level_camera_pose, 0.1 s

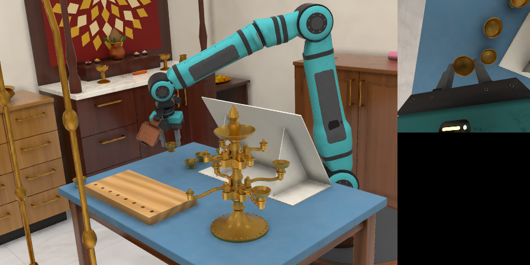R -138 550 1703, 6 97 22, 97 0 -26, 45. Base. Camera 642, -2 29 96, 100 7 0
R465637676506597522597500474045 B500500500

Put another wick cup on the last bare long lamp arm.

R468633656506597522596500473036
